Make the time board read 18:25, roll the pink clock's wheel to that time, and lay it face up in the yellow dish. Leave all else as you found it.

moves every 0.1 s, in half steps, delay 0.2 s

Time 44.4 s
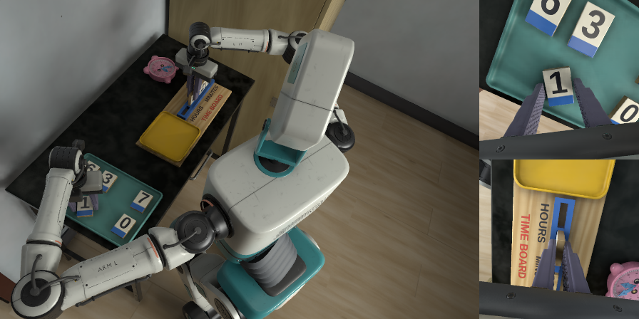C557 R507754468500600500410500544011e582686471 L436766362500600500599500516049e442697287

R500502500
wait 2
R500500500500500500523 L500500500500500500460
L500500500500500500460
L500500500500500500460
L500500500500500500460
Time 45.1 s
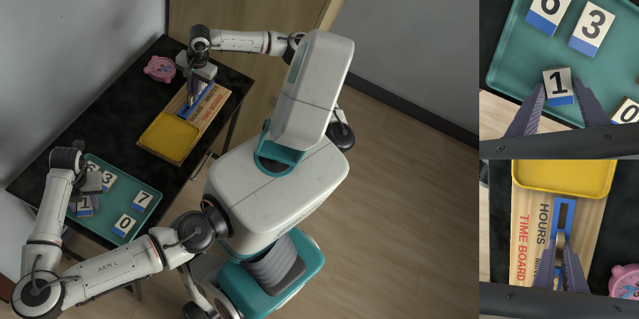C557 R507755468500600500410500544011e582687471 L436766363500600500599500516049e442697287

L500500500500500500490
L500500500500500500490
R499492498 L500494500500500500490
R499480498 L501486502
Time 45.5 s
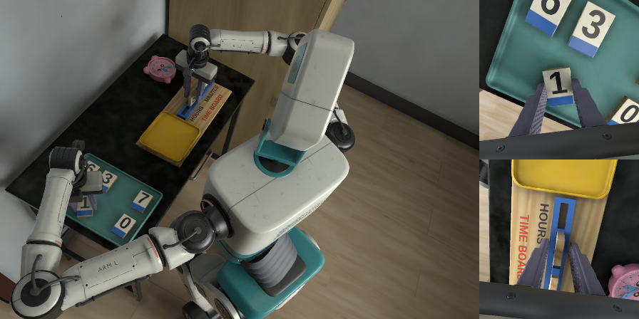C557 R507755468500600500410500544034e582687471 L436766362500600500599500516041e442697287

R497466495497506504500 L508474512503506496500
R494454488494518505500 L519462528507514492500
R487454475488538508500 L536458551513526486500
R478462462481558512500 L551462573520536483500e487476536
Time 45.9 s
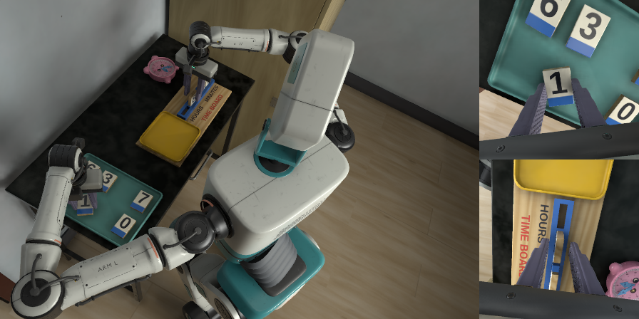C557 R506751467499600499411500546034e582685471 L437763364501600501599499514041e442697288

R473470453476570515500 L560464586526542480500
R473472451473574514500e525494505 L564462593529546478500
R472474449468574512500e525496505 L565464595530546480500
R470472450464574509500 L564464593534542483500
